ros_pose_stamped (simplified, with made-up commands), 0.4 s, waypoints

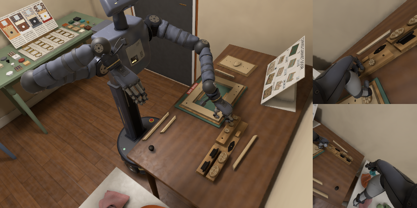R 401 -300 451, 0 0 -100, 100 0 0, 96, tips 15 -12 123, 21 106 124, 4 106 125, -13 107 122, -28 104 102. L 653 64 64, 0 0 -100, -100 -1 0, 22, tips 17 -21 106, 17 -72 108, 6 -44 73, -10 -41 65, -21 -39 57. Base. Camera 919 -704 1052, -49 49 -72, 78 61 -11
right_pose: {position: {x: 0.4006, y: -0.3003, z: 0.4511}, orientation: {x: -0.707, y: -0.707, z: 0.000, w: 0.000}}
right_gripper: {position: 0.0960}
right_thumb: {thumb_x: 0.0150, thumb_y: -0.0121, thumb_z: 0.1231}
right_index: {index_x: 0.0211, index_y: 0.1057, index_z: 0.1242}
right_middle: {middle_x: 0.0040, middle_y: 0.1063, middle_z: 0.1253}
right_ring: {ring_x: -0.0125, ring_y: 0.1067, ring_z: 0.1216}
right_little: {little_x: -0.0282, little_y: 0.1044, little_z: 0.1022}
left_pose: {position: {x: 0.6534, y: 0.0640, z: 0.0638}, orientation: {x: 0.710, y: -0.704, z: 0.001, w: 0.000}}
left_gripper: {position: 0.0216}
left_thumb: {thumb_x: 0.0166, thumb_y: -0.0214, thumb_z: 0.1064}
left_index: {index_x: 0.0166, index_y: -0.0722, index_z: 0.1076}
left_middle: {middle_x: 0.0063, middle_y: -0.0437, middle_z: 0.0732}
left_ring: {ring_x: -0.0099, ring_y: -0.0407, ring_z: 0.0647}
left_little: {little_x: -0.0211, little_y: -0.0385, little_z: 0.0570}
base: {forward: 0.0000, left: 0.0000, turn_left: 0.000}

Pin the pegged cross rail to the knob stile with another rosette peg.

right_pose: {position: {x: 0.4008, y: -0.3004, z: 0.4513}, orientation: {x: -0.707, y: -0.707, z: 0.000, w: 0.000}}
right_thumb: {thumb_x: 0.0149, thumb_y: -0.0120, thumb_z: 0.1231}
left_pose: {position: {x: 0.6993, y: 0.0330, z: 0.0693}, orientation: {x: 0.710, y: -0.704, z: 0.002, w: -0.001}}
left_gripper: {position: 0.0218}
left_thumb: {thumb_x: 0.0166, thumb_y: -0.0213, thumb_z: 0.1064}
left_index: {index_x: 0.0165, index_y: -0.0724, index_z: 0.1077}
left_middle: {middle_x: 0.0063, middle_y: -0.0437, middle_z: 0.0742}
left_ring: {ring_x: -0.0099, ring_y: -0.0404, ring_z: 0.0662}
left_little: {little_x: -0.0211, little_y: -0.0385, little_z: 0.0589}
